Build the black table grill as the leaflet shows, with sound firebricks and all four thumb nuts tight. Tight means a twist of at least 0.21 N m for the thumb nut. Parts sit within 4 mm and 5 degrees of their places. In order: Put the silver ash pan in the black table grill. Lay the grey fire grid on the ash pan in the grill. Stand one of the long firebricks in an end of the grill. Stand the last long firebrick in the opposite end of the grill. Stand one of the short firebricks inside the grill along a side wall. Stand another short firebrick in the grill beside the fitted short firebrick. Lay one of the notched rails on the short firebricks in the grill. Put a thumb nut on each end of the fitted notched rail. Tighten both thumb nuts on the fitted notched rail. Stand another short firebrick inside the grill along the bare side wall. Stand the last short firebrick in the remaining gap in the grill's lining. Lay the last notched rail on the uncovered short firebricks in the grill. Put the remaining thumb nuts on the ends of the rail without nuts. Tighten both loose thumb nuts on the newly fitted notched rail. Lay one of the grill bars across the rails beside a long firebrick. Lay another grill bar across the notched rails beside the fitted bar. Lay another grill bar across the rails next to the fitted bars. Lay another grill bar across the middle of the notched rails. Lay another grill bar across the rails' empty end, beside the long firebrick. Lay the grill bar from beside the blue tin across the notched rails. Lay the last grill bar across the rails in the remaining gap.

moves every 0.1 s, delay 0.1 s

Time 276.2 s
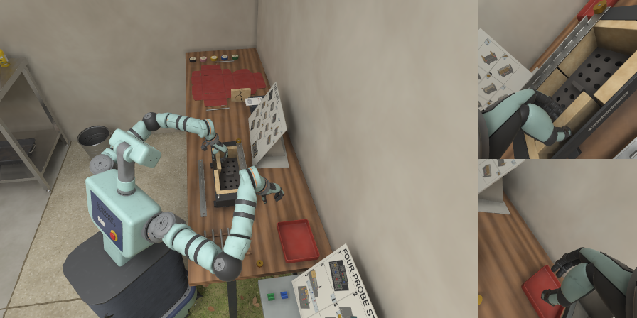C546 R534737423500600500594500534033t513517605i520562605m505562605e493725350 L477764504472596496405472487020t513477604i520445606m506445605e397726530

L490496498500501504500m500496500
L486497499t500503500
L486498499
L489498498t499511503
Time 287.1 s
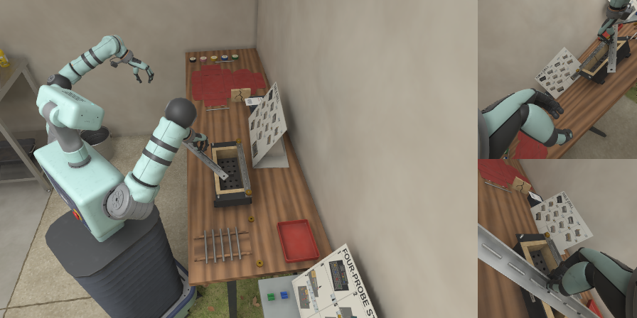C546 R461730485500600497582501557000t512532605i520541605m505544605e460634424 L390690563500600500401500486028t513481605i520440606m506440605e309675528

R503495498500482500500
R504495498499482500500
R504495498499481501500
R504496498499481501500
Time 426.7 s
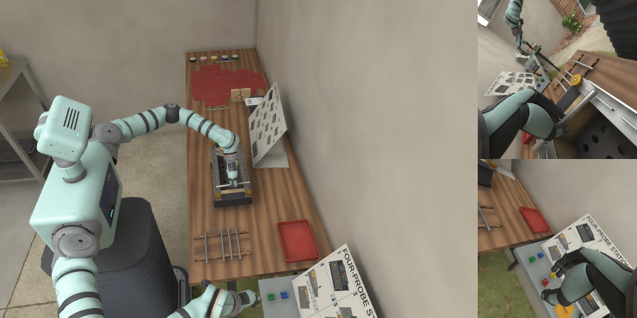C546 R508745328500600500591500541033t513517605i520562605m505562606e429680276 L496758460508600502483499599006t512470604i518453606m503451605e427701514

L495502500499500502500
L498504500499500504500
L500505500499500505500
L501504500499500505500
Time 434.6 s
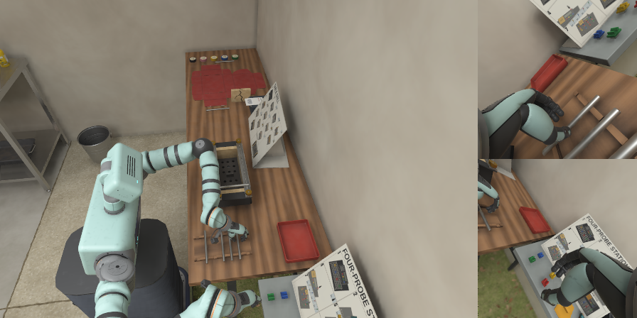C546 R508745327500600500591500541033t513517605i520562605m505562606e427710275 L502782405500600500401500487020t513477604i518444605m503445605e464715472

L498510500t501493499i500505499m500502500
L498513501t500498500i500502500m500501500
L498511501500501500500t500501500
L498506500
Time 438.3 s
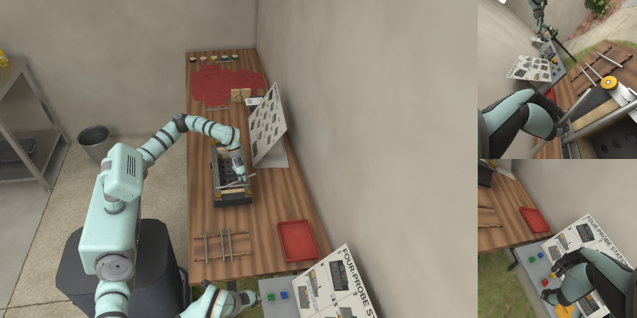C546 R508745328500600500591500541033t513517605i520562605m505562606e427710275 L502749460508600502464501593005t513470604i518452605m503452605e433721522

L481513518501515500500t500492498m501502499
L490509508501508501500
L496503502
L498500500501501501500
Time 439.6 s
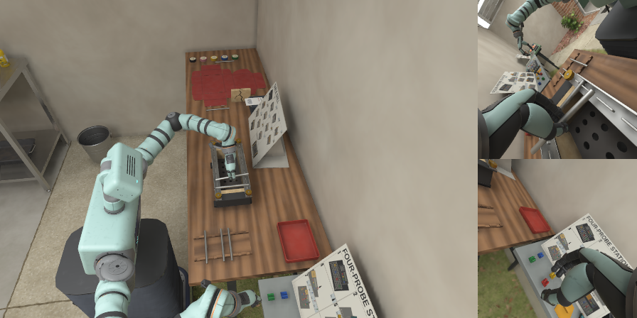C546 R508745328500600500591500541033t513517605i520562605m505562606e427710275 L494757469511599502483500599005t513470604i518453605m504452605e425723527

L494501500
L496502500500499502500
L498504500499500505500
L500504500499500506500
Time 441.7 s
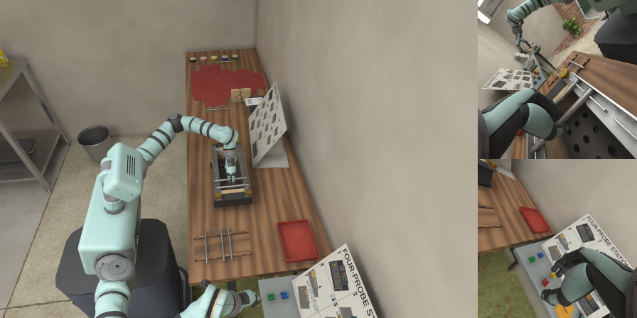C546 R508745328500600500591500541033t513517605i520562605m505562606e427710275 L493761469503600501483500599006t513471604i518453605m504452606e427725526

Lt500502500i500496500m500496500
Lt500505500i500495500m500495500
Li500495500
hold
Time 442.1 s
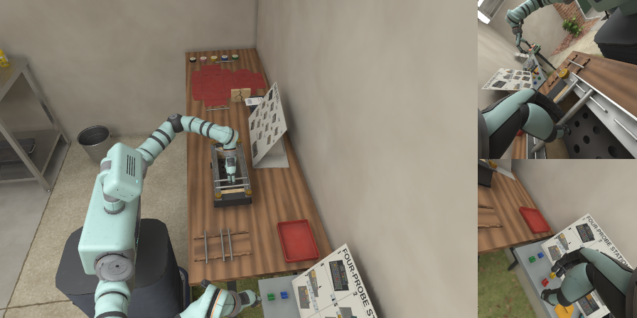C546 R508745328500600500591500541033t513517605i520562605m505562606e427710275 L493761469503600501483500599014t513474604i518448605m504447605e427725526

hold
L499493500
L499483500
L499481501
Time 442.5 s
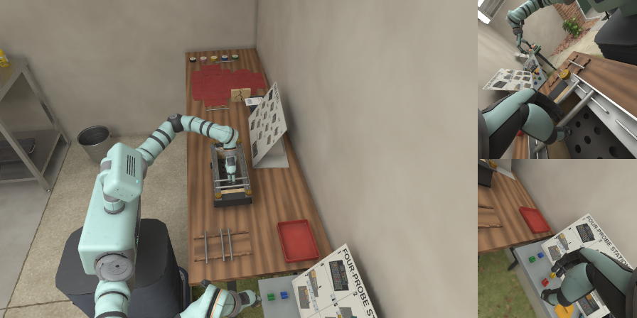C546 R508745328500600500591500541033t513517605i520562605m505562606e427710275 L493759469503600501483500599018t513476604i518445605m504445606e427725526

hold
L498497500
hold
hold
L498492491499495500500
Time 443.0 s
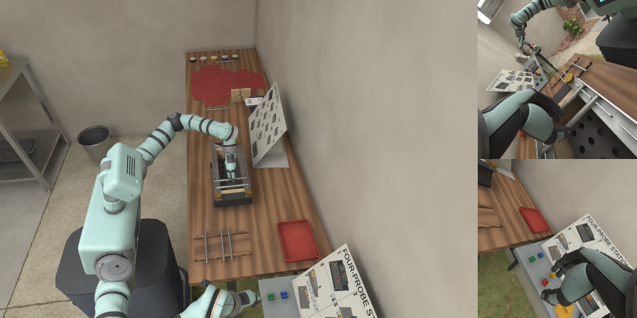C546 R508745328500600500591500541033t513517605i520562605m505562606e427710275 L493756469503600501483500599018t513476604i518445605m504445606e427723526

L497486479500488500500
L494489465500482500500
L493496455500477500500t500499500i500499500
L493502451500473500500i500501500
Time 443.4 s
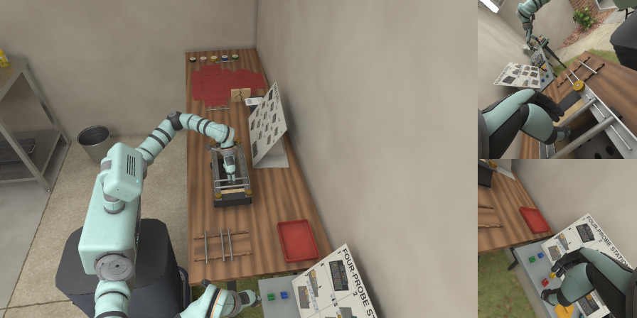C546 R508745328500600500591500541033t513517605i520562605m505562606e427710275 L492752460502600501467500594018t513476604i518445605m504445606e428720525

L493505450499471500500
L492508451499471500500
L492511451499471500500
L492514452499470500500
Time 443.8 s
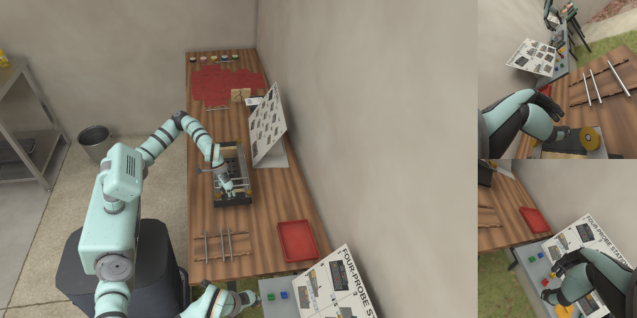C546 R508745328500600500591500541033t513517605i520562605m505562606e427710275 L490755439500600502431499572017t513476604i518446605m504445606e436715518

L493517453499470499500
L493520454499470498500
L493524457499470499500
L494529462499472499500
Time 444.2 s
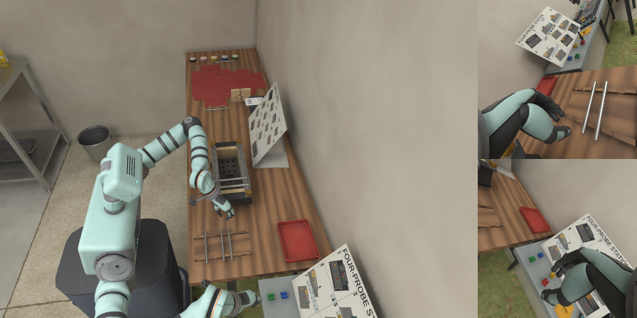C546 R508745328500600500591500541033t513517605i520562605m505562606e427710275 L487763418500600501406499534017t513475604i518446605m504445606e452709499

L494534468500474499500
L496533479500477499500
L497527490499482499500
L498515497499490499500
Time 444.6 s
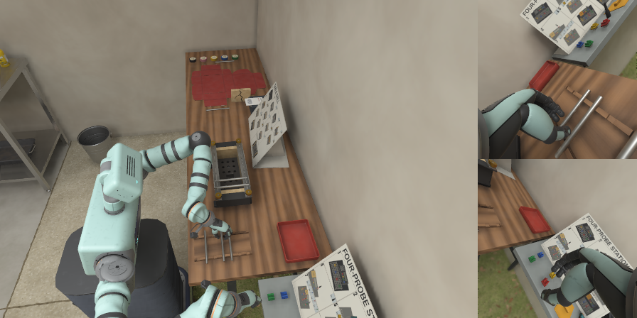C546 R508745327500600500591500541033t513517605i520562605m505562606e427710275 L485778404500600501400500495017t513475604i518446605m504445606e462709473

hold
hold
hold
L501505501i500499500m499501500
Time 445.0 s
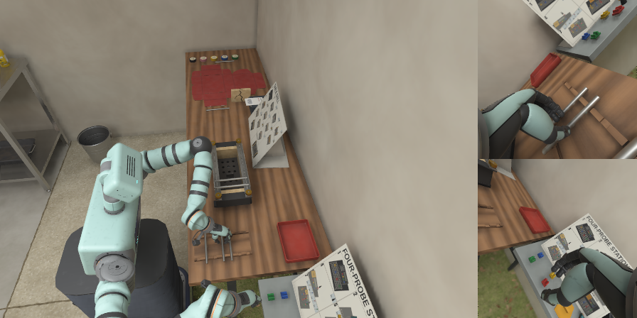C546 R508745328500600500591500541033t513517605i520562605m505562606e427710275 L485782403500600500401500486017t513475604i518446605m504445606e463710469

L502511501500499500500t500495499i500502500m500502499
L501512501t500499500i500501500m500501500
L500511501t500497499m500501499
L499507501t500501500m499500500
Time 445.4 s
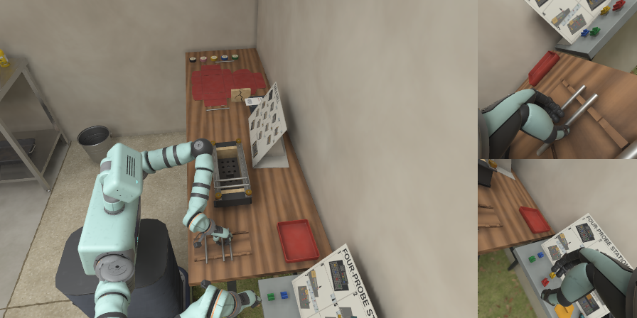C546 R508745327500600500591500541033t513517605i520562605m505562606e427710275 L486786403500600500401500485014t513473604i518447605m504447605e464713468

hold
Lt500502500i500504500m500503501
L499501501500500501500
Lm500503501
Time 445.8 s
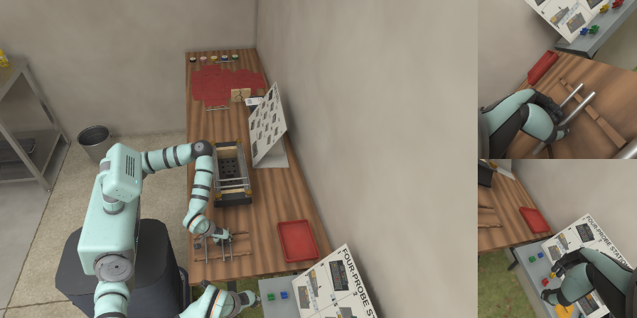C546 R508745327500600500591500541033t513517605i520562605m505562606e427710275 L486787403501600500401501485013t513474604i518448605m503448604e464714468

Li500504500m500504500
Lt500501500i500504500m500505500
Li500504500m500505500
Li500505500m500505500
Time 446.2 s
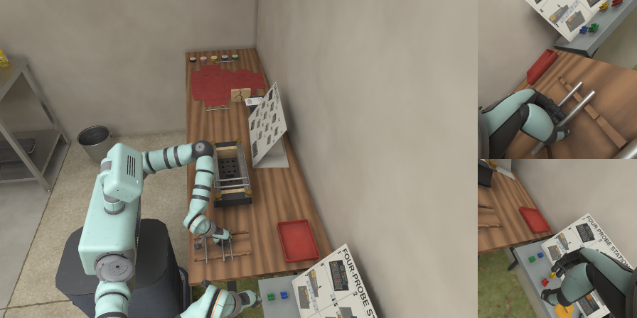C546 R508745327500600500591500541033t513517605i520562605m505562606e427710275 L486788403500600500401500485010t513475604i518453605m503453605e464714468

Li500503500m500501499
Lt501495500i499502499m500501499
Lt501492498i499504498m500502498
Li499503498
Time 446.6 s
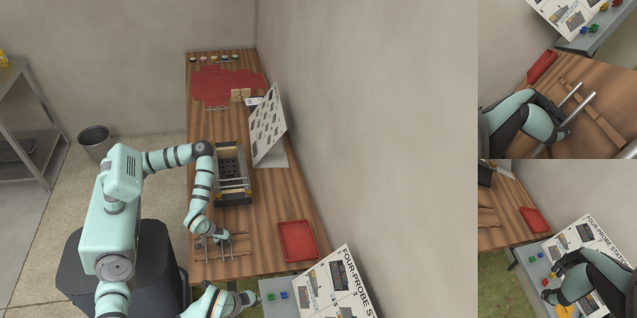C546 R508745327500600500591500541033t513517605i520562605m505562606e427710275 L486788403500600500401500485008t513476604i518456606m503455605e464714468

Lt500492498i500505498m501504498
hold
hold
L499498501
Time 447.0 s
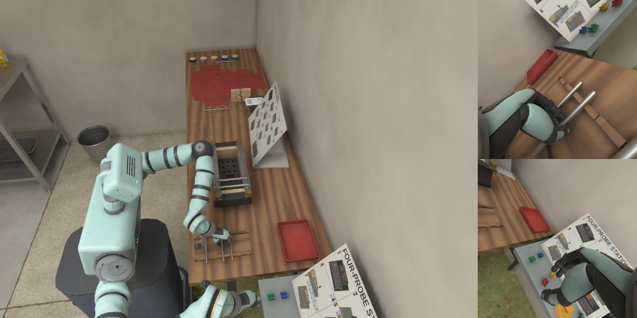C546 R508745327500600500591500541033t513517605i520562605m505562606e427710275 L486788403500600500401500485006t513474604i518456605m504455605e464714468

hold
L499498502
hold
L499498501
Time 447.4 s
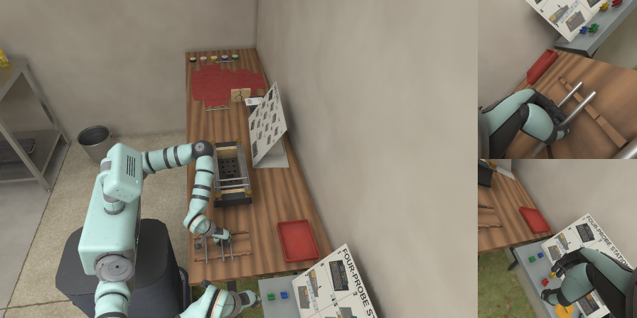C546 R508745327500600500591500541033t513517605i520562605m505562606e427710275 L486788403500600500401500485006t513474604i518456605m504455605e464714468

hold
hold
L499482501500505500500
L499466502501510500500
L499455508501515500500
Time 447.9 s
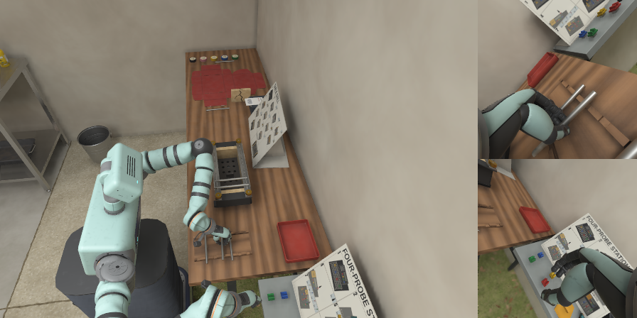C546 R508745327500600500591500541033t513517605i520562605m505562606e427710275 L486783403500600500400500490006t513474604i518456605m504455605e464712470

L500450514501520500500
L501454527501524500500
L503461538501526500500
L504470547501527500500
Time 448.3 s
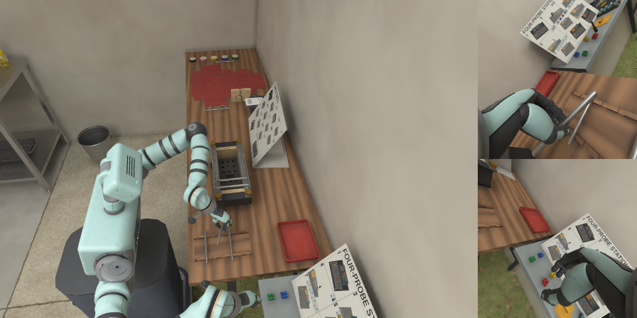C546 R508745327500600500591500541033t513517605i520562605m505562606e427710275 L487764412501600502403500522006t513474604i518456605m504455605e457705486

L504477551501527500500
L504482553501527499500
L504485554502527499500
L505488554502527500500
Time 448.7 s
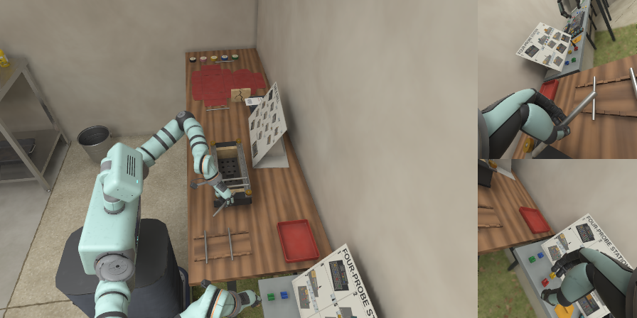C546 R508745328500600500591500541033t513517605i520562605m505562606e427710275 L489754434503600503420500560006t513474604i518456605m504455605e441711512

L505489555501527500500
L505490556500527499500
L505492555501526499500
L505494555501525499500t501492498i499504499
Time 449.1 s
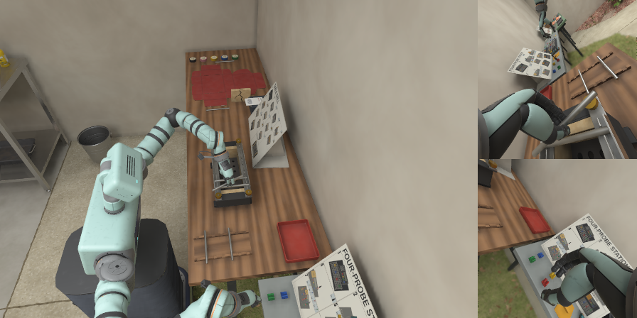C546 R508745328500600500591500541033t513517605i520562605m505562606e427710275 L491750458506600503450500587006t513474604i518456605m504455605e426716525

L504498553501524500500
L503506542501520500500
L502512528500515500500
L500510514500509500500
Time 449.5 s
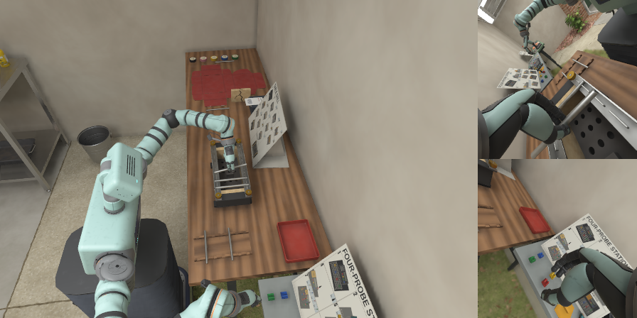C546 R508745328500600500591500541033t513517605i520562605m505562606e427710275 L493751478509600501481500598006t513474604i518456605m504456605e422720528

hold
L498499500501500500500
hold
L499499499
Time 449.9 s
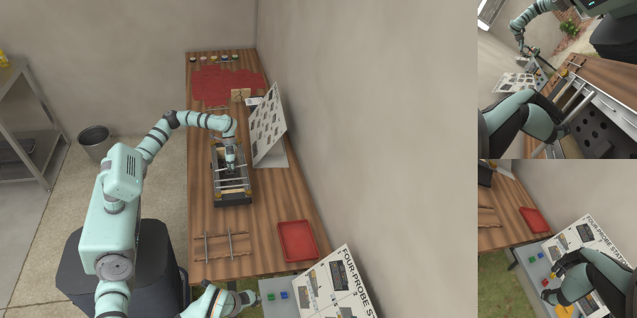C546 R508745328500600500591500541033t513517605i520562605m505562606e427710275 L493753480509600501486500599006t513474604i518456605m504456605e422721528

L499502498
L499506497
L499508497
L498507499
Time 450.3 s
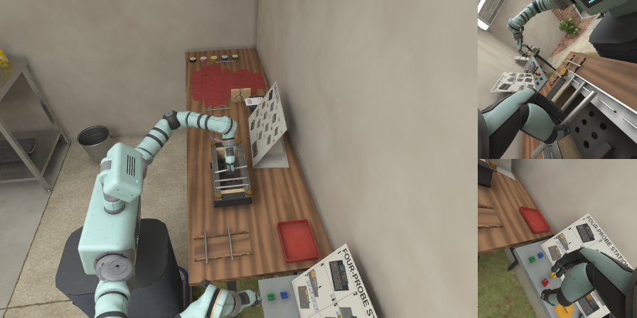C546 R508745328500600500591500541033t513517605i520562605m505562606e427710275 L493756479509600501486500599006t513474604i518456605m504456605e422722528

L496504500
L494501499500500501500
L495502499500500503500
L498504500500500504500
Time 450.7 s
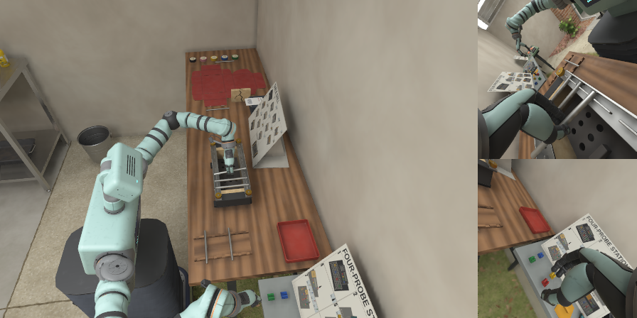C546 R508745328500600500591500541033t513517605i520562605m505562606e427710275 L492758478507600501486500599006t513474604i518456605m504456605e421723529

L500505500499500505500
L500504500499500505500
L500501500500500503500
L499499500500500501500
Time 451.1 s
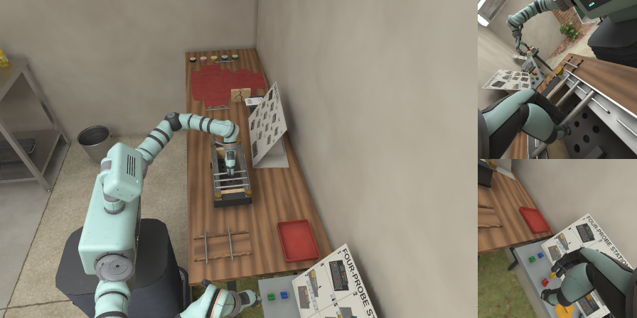C546 R508745328500600500591500541033t513517605i520562605m505562606e427710275 L492760479500600500486500599006t513474604i517456605m504455605e424724528

hold
hold
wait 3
L499499499
hold
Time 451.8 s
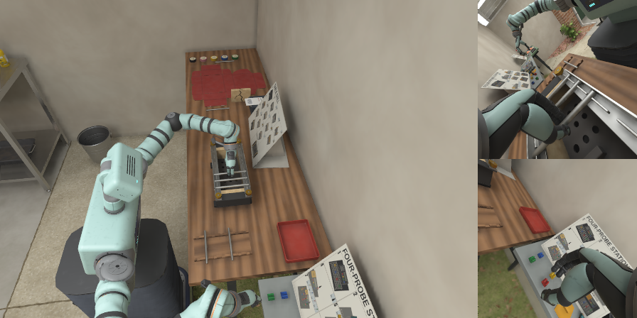C546 R508745328500600500591500541033t513517605i520562605m505562606e427710275 L492761478500600500486500599006t513474604i517456605m504456605e424724528

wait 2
L499499500t500496499i500502499m500502500
Lt499500500i500501500m500501500
Lt500501500i500499500m500499500
Lt500502500i500498500m500498500
Lt500502500i500497500m500497500
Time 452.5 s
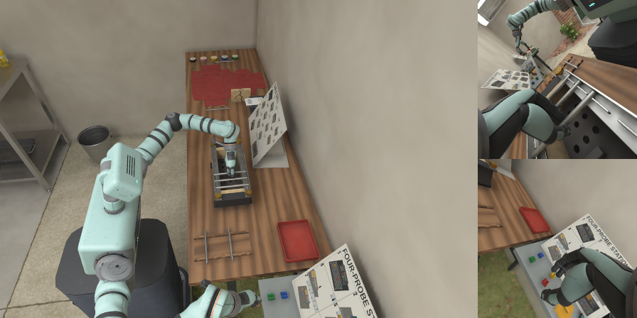C546 R508745328500600500591500541033t513517605i520562605m505562606e427710275 L492761478500600500486500599008t512475604i518455606m504455606e424724528

Lt500503500i500497500m500497500
Lt500504500i500491500m500492500
Lt500502500m500492500
Lt500499500
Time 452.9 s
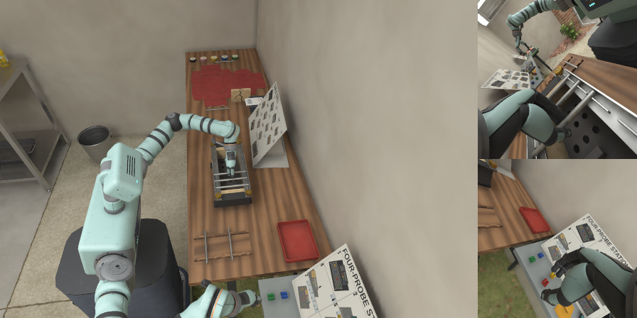C546 R508745328500600500591500541033t513517605i520562605m505562606e427710275 L492761478500600500486500599015t512478604i518451606m504451605e424724528

Lt500497500
L499493500m499498500
L499483500
L499481500
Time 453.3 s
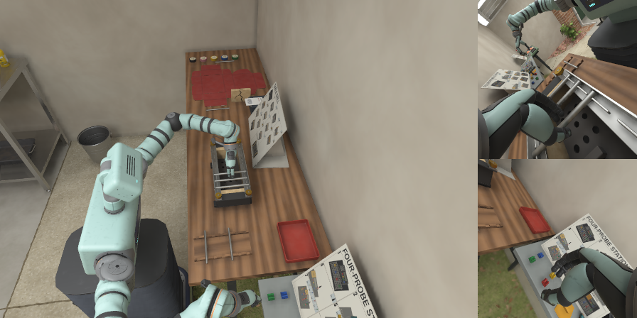C546 R508745328500600500591500541033t513517605i520562605m505562606e427710275 L492760478500600500486500599020t512477604i518445605m504445605e424724528

hold
L499496500
L499498500
hold
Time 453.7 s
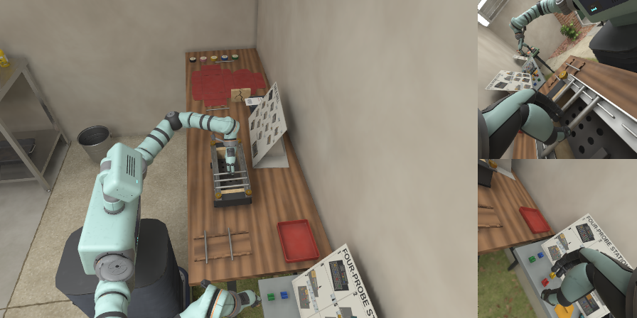C546 R508745328500600500591500541033t513517605i520562605m505562606e427710275 L492755478500600500486500599019t512477604i518445605m503445605e425722527

L499496494500497500500
L499490484500492500500e501492498
L499490470500485500500
L499496457500479500500
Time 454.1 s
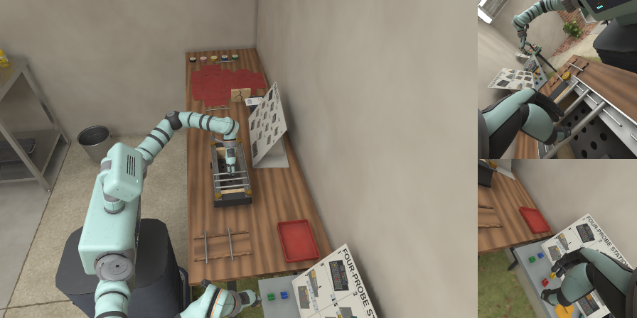C546 R508745328500600500591500541033t513517605i520562605m505562606e427710275 L492753475500600500481500598019t512477604i518445605m503445605e425721527

L499503450500474500500
L500508448500471499500
L500512448500470499500
L499514448499470499500
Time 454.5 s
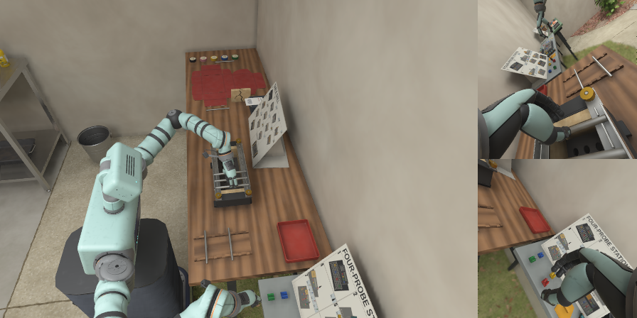C546 R508745328500600500591500541033t513517605i520562605m505562606e427710275 L493755455499600501446498584019t512476604i518445605m503445605e429717524

L498515449499470499500
L498516449499469499500
L499518450499469499500
L500520451500470498500
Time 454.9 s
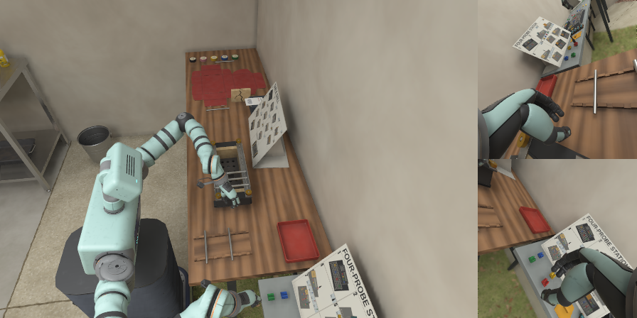C546 R508745328500600500591500541033t513517605i520562605m505562606e427710275 L493762432498600501414498551019t512476604i518445605m503445605e443713512

L500523453500470498500
L499526455500471499500
L499528464500475499500
L499528476500479498500
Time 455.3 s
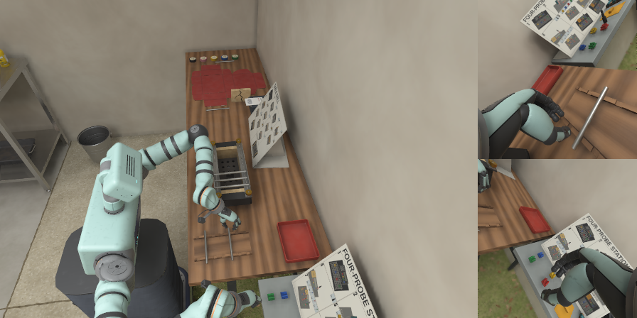C546 R508745327500600500591500541033t513517605i520562605m505562606e427710275 L493773411499600500400499508019t512476604i518445605m503445605e459711485

L499521488500486499500
L499509497500494499500
hold
hold
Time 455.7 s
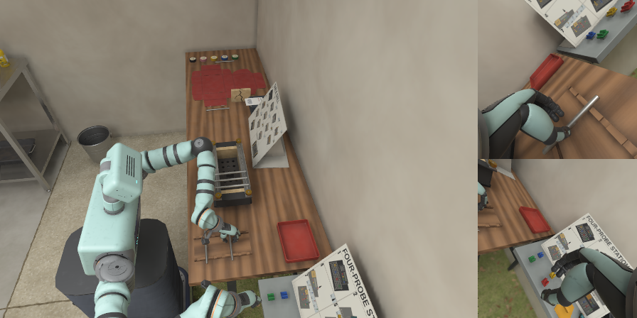C546 R508745327500600500591500541033t513517605i520562605m505562606e427710275 L494782404500600500401500486019t512476604i518445605m503445605e463713472

hold
L499504500
L499510500
L499513501500501500500
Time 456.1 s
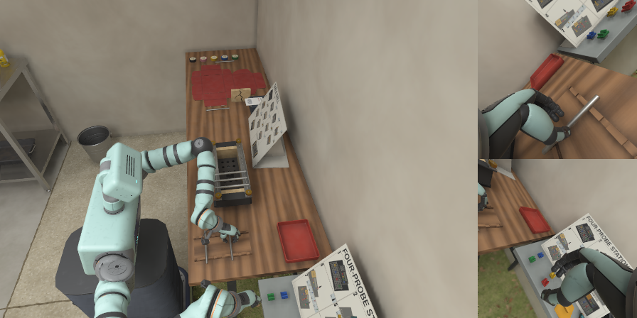C546 R508745327500600500591500541033t513517605i520562605m505562606e427710275 L493783404500600500401500487019t512476604i518445605m503445605e464713471

L498512501
L498506501
hold
hold
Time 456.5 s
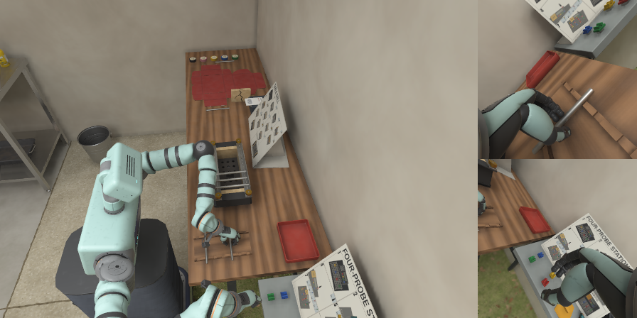C546 R508745327500600500591500541033t513517605i520562605m505562606e427710275 L493788404500600500401500487019t512476604i518445605m503445605e465717471

Lt500498500i500503500m500503500
Lt500495500i500506500m500505500
hold
Lt500496500i500506500m500505500
Lt500496500i500506500m500505500
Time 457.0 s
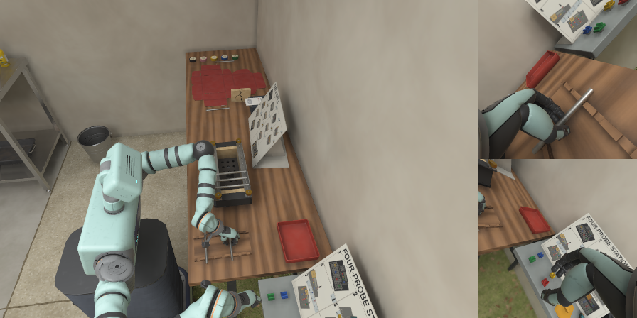C546 R508745327500600500591500541033t513517605i520562605m505562606e427710275 L493788404500600500401500487012t512473604i518449606m503448605e465717471

Lt500496500i500506500m500505500
Lt500501500i500501499
Lt501496499i500505498m501501499
Lt501492497i499507497m501502498
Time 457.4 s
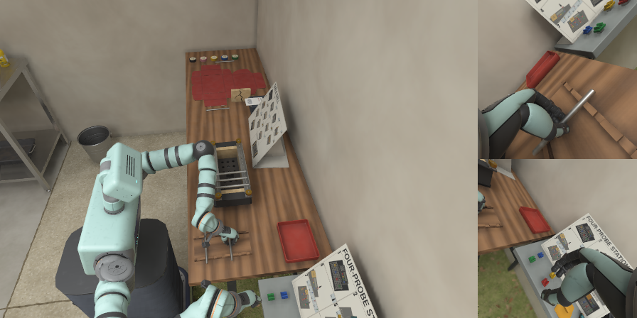C546 R508745327500600500591500541033t513517605i520562605m505562606e427710275 L494788404500600500401500487007t512472605i518452607m503452606e464717471

Lt501491497
Li499507498m500503499
Lt501492498
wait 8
L498484502500504500500
